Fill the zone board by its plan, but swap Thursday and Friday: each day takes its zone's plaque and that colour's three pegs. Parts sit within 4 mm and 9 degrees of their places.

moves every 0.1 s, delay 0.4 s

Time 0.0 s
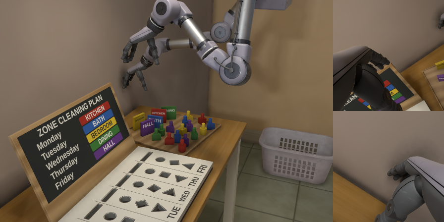C523 R461647680500600500408500539096t515488623i526605624m505606625r484606622l460602603e563578670 L478589584500600500592500461096t515512623i526395624m505394625r484394622l460398603e558587543

hold
B496498498
B486493492
B473487483
B460481476
B450477470
B445475467
B443475466
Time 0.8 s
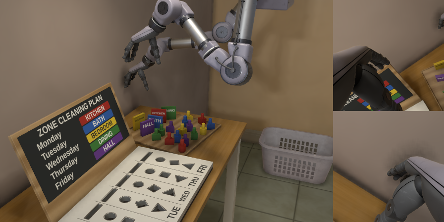C523 R465647682500600500408500540096t515488623i526605624m505606625r484606622l460602603e566578670 L481588586500600500591500460096t515512623i526395624m505394625r484394622l460398603e560587544

B448476469
B454479473
B466484479
B477490486
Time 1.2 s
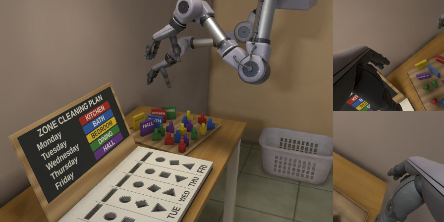C523 R495647694500600500412500548096t515488623i526605624m505606625r484606622l460602603e592578673 L502589597500600500588500452096t515512623i526395624m505394625r484394622l460398603e575587548

hold
hold
hold
hold
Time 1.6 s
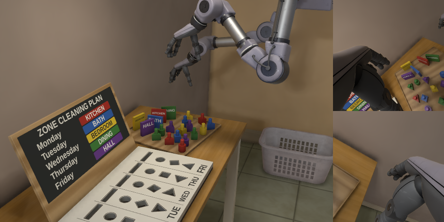C523 R521648701500600500416500555096t515488623i526605624m505606625r484606622l460602603e618578674 L521589604500600500584500445096t515512623i526395624m505394625r484394622l460398603e591587550

hold
hold
hold
hold
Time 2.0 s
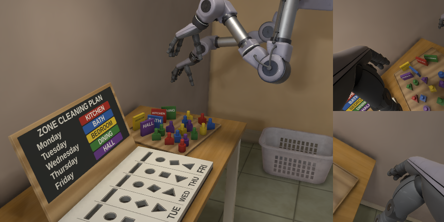C523 R521647701500600500416500555096t515488623i526605624m505606625r484606622l460602603e621578673 L521588605500600500584500445096t515512623i526395624m505394625r484394622l460398603e593587550

Lr501511501l500502501
Lr504542494l505524507
Lr505563467l511553495
Lr504551447l512561467
Lr501523457l507539453
Lr500504478l502511465
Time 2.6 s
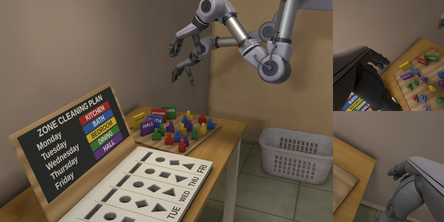C523 R522647701500600500416500555096t515488623i526605624m505606625r484606622l460602603e621578673 L521589605500600500584500445096t515512623i526395624m505394625r485400622l461400604e593587550

Lr500501493l499498485
Lr500500495l500499494
R502500504501501500500 L497504501t500497501i500503501m500504500
R506500510502502501500 L493509504500501500500t500493501i499507501m500507500
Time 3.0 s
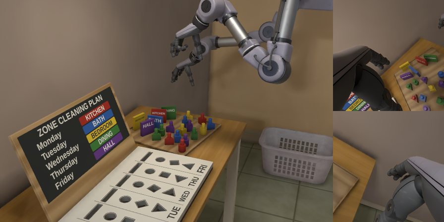C523 R522647701500600500416500555096t515488623i526605624m505606625r484606622l460602603e621578673 L521589605500600500584500445096t515512623i526395624m505394625r489460573l473464570e593587550

R513499521503503501500 L486518508500502500500t500490501i499510501m500510500
R521498531505505502500 L478528512500503500500t500489501i499510500m500511500
R527496538507506502500 L472535516500504500500t500490500i499510500m500511500
R531494540508506502500 L468538518500505500500t500489500i499510500m500511500
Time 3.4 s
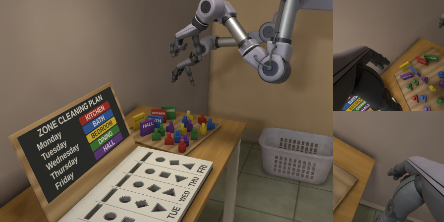C523 R522647702500600501417499556096t515488623i526605624m505606625r484606622l460602603e621578673 L521590605500600500583500445096t515511623i526396625m505396625r489460567l473462560e593587550

R534490541509506502500 L464538520500506501500t500489500i499511500m500511500
R536488540510506502500 L461536520500507501500t500489500i499510500m500511500
R537485537511505502500 L459534521500508501500t500489500i499510500m500511500
R538482535511505503500 L457530523500508501500t500490500i499510500m500511500
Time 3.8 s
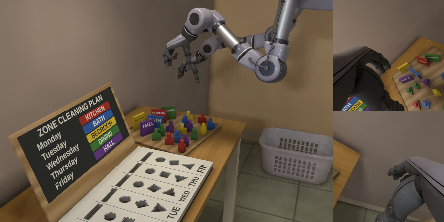C523 R531646716497600509421492561096t515488623i526605624m505606625r484606622l460602603e628582675 L511602610501600500581499441073t515498625i524410626m505409625r489460567l473462560e592589556

R538478532511504503500 L459524523500507501500t500491500i499511500m500511500
R539475529512503502500 L463517521500505501500t500490500i499506500m500505500
R539471525512502502500 L471510516500504501500t500497500i500505500m500505500
R539468520512502503500 L479504510t500496500
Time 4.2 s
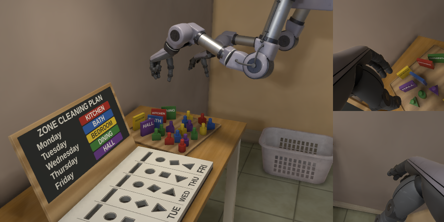C523 R546640733495597524427481565096t515488623i526605624m505606625r484606622l460602603e642588677 L495617619501600500574499433046t515484625i523423626m505423625r489460567l473462560e583588566

R537465515512501503500 L489501506t500497499i500504499m500503499r500500499
R536462510513500503500 L495500502t501488497i499507498m500506498r500500497l500500498
R534459504513498503500 Lt500498500i500501500m500501500r500500499l500500499
R531457498512497503500 Lt500502501i500498501m500499501r500500501
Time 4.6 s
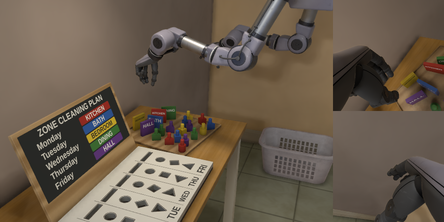C523 R562629745492592540430467564096t515488623i526605624m505606625r484606622l460602603e658591680 L481623627501600500569499427029t515476625i522432626m505432625r489460567l473462560e571584577

R527458494511497503500 Li500496501m500497501l500500501
R522463492510496503500 Lr500500501
R515472491507497502500
R510482493505498501500
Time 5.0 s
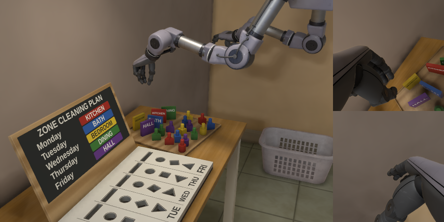C523 R577612749487582555432452555096t515488623i526605624m505606625r484606622l460602603e676590682 L479623628500600500569500427018t516469624i522436625m505436625r489460565l473462559e568583579

R505490496
hold
hold
hold
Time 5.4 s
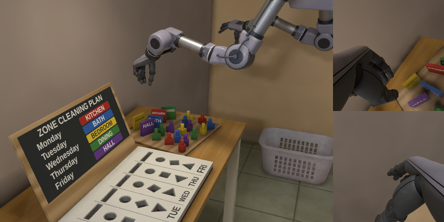C523 R585597746481574564431443545096t515488623i526605624m505606625r484606622l460602603e690587684 L479623628500600500569500427025t515473625i522433626m505433625r489460566l473462559e568583579

hold
hold
hold
R499500500
hold
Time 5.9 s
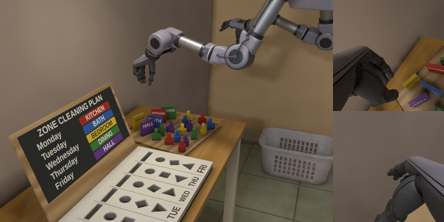C523 R586595745481573565431443544096t515488623i526605624m505606625r484606622l460602603e692587684 L479623628500600500569500427025t515473625i522433626m505433625r489460566l473462559e568583579

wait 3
R500504501e501503501 L500504500e499503500
R500510501e501509501 L500510500e499510500
R500517500e501517501 L500516500e499517500
R500521499e501521500 L500521500e499521500
R500526500e501522498 L500526500e500522500
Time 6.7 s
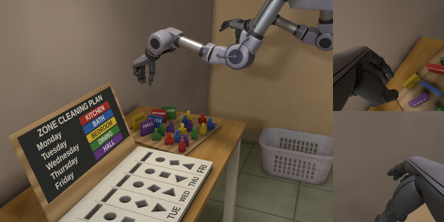C523 R586595745481573565431443544096t515488623i526605624m505606625r484606622l460602603e692587684 L479623628500600500569500427025t515473625i522433626m505433625r489460566l473462559e568583579

R500526500e501521498 L500526500e500521500
R500523500e501521499 L500523500e500521500
R500521500e501521500 L500521500e500521499
R500520500e501520500 L500520501e500521499
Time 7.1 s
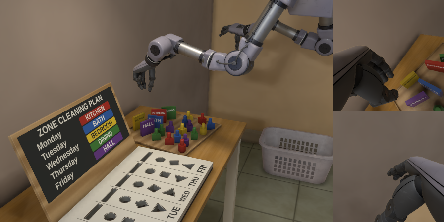C523 R586603745481573565431443544096t515488623i526605624m505606625r484606622l460602603e692593684 L479631628500600500569500427025t515473625i522433626m505433625r489460566l473462559e568589579

R500521500e501521500 L500522500e500521500
R500521500e501521501 L500520500e499521499
R500520500e501521501 L500519500e499521499
R500521500e501521500 L500521500e500521499
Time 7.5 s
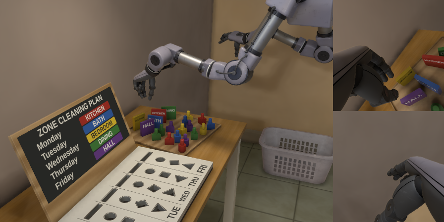C523 R586613745481573565431443544096t515488623i526605624m505606625r484606622l460602603e692602683 L479641628500600500569500427025t515473625i522433626m505433625r489460566l473462559e568598579

R500520500e501520500 L500521500e500520499
R500521500e501520500 L500521500e500520499
R500520500e501521501 L500520500e499521499
R500520500e501521501 L500520500e499521499
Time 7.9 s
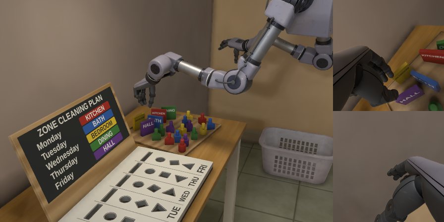C523 R586622745481573565431443544096t515488623i526605624m505606625r484606622l460602603e692611683 L479650628500600500569500427025t515473625i522433626m505433625r489460566l473462559e568607579

R500518500e501521502 L500518500e499521499
R500513500e501519504 L500513500e499519499
R499507500e500512503 L500507500
hold
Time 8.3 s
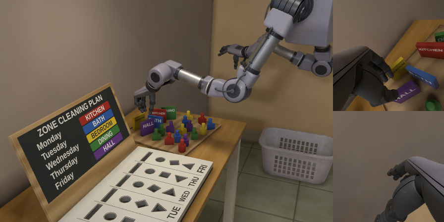C523 R586631745481573565431443544096t515488623i526605624m505606625r484606622l460602603e692619683 L479659628500600500569500427025t515473625i522433626m505433625r489460566l473462559e568616579

hold
hold
hold
L500506501501501500500
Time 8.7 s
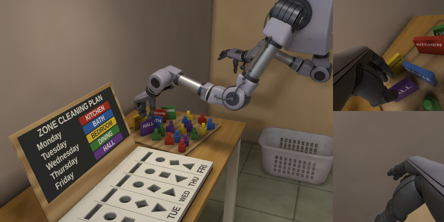C523 R586635745481573565431443544096t515488623i526605624m505606625r484606622l460602603e692627684 L479663628500600500569500427025t515473625i522433626m505433625r489460566l473462559e568623579

L501512501
L501516500
L501516500t500497500i500503500m500502500
L500513500t500494500i499506500m500505500
L500510500t500494500
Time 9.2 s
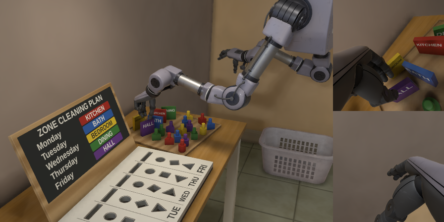C523 R586635745481573565431443544096t515488623i526605624m505606625r484606622l460602603e692627684 L479664628500600500568500427025t515473625i522433626m505433625r489460566l473462559e568623579

L500507500t500494500i499506500m500505500
L500504500t500495500i499506500m500505500
Lt500495500i499506500m500505500
L500501500t500500499i500501499m500505500
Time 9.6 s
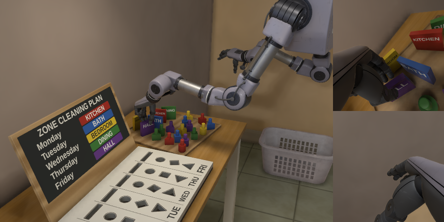C523 R586635745481573565431443544096t515488623i526605624m505606625r484606622l460602603e692627684 L479670628500600501568500427020t515471625i522435626m505435625r489460566l473462559e569623579

Lt500493498i500504499m500502499
Lt501485495i499507497m500504497r500500497l500500498
Lt502478492i499510496m500507496
Lt502478492i499511496m500508496r500500497l500500497
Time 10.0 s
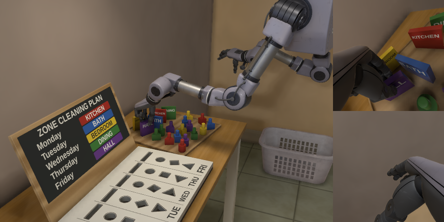C523 R586635745481573565431443544096t515488623i526605624m505606625r484606622l460602603e692627684 L479672628500600501568501427010t515466625i521441626m505441626r489460566l473462559e569623579

L500499500r500500497
L500493500r500500497l500500498
L500485498i499512496r500500497l500500498
L499474492500499500500r500500497l500500498
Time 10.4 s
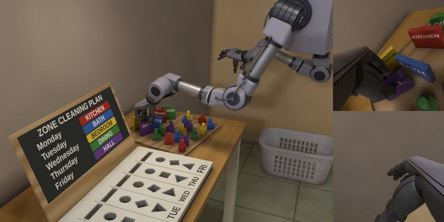C523 R586635745481573565431443544096t515488623i526605624m505606625r484606622l460602603e692627684 L479672628500600501568501427008t515465624i521442626m505442625r489460564l473462558e569623580

L498465484
L497464472500497500500t503480492r500499497l500499498
L496470461500496500500
L496478452501494500500
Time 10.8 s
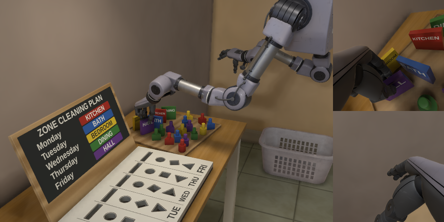C523 R586635745481573565431443544096t515488623i526605624m505606625r484606622l460602603e692627684 L479669628500600501568501427008t515464624i521442626m505442625r489460560l473462555e569624579

L496485449501493500500m500509496r500499499l500499498
L496491448500492500500
L495495447500492500500
L495497446501491500500
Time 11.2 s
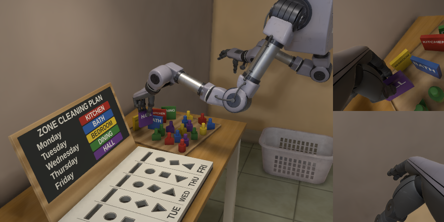C523 R586635745481573565431443544096t515488623i526605624m505606625r484606622l460602603e692627684 L478655617499600500571501429008t515464624i521442626m505442625r488459557l473462553e567622567

L496499447501491501500
L496500446500490501500
L496502447500491501500
R500500500 L495504447500491501500
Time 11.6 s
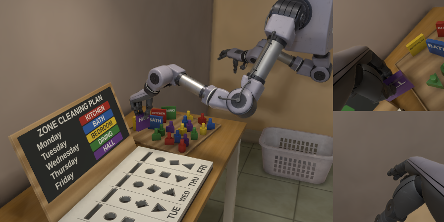C523 R586635745481573565431443544096t515488623i526605624m505606625r484606622l460602603e692627684 L476651595499600501578501438007t515464624i521442626m505442625r488458556l472461551e567616543

L495506448500492501500
L496510449500493501500
L496515451500495500500
L497521463500496500500
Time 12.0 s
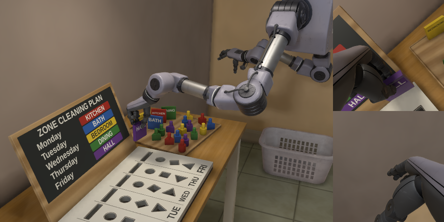C523 R586635745481573565431443544096t515488623i526605624m505606625r484606622l460602603e692627684 L474651572498600502586503449007t515464624i521442626m505442625r488458556l472461551e568601520

L498525473
L499523486500498500500
L499515495
L499507500
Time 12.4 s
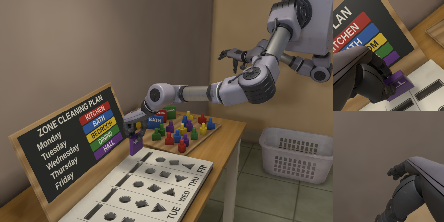C523 R586635745481573565431443544096t515488623i526605624m505606625r484606622l460602603e692627684 L473655551497600502591503458007t515464624i521442626m505442625r488458556l472461551e569587508

hold
hold
L500500500t504480493i499512495r500499499l500499499
hold
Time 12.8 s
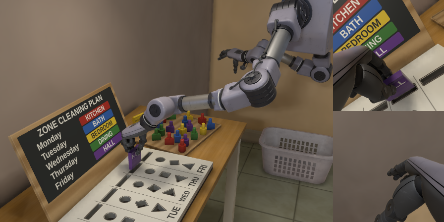C523 R586635745481573565431443544096t515488623i526605624m505606625r484606622l460602603e692627684 L472664544497600502592504461007t515464624i521442626m505442625r488458556l472461551e570591511

L501502499501500501500
L502504498503500501500
L502505498
L500505499
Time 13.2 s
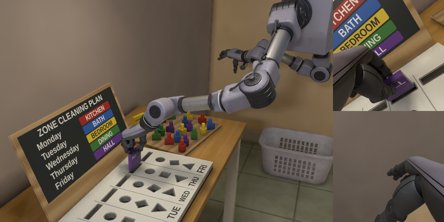C523 R586635745481573565431443544096t515488623i526605624m505606625r484606622l460602603e692627684 L472664544497600502592504461007t515464624i521442626m505442625r488458556l472461551e570592511

L500505501
L500505501
L500505500
L500505500
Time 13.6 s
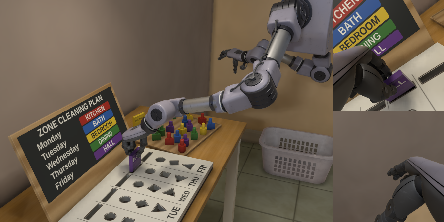C523 R586635745481573565431443544096t515488623i526605624m505606625r484606622l460602603e692627684 L473666543496600504592505461007t516465624i521442626m505442625r488457555l472460550e571592511

L500505500
L500506500t502485495i499509497m500506497
L500506500t501495499i500503499m500502499
L500505500t500501500i500499500m500499500
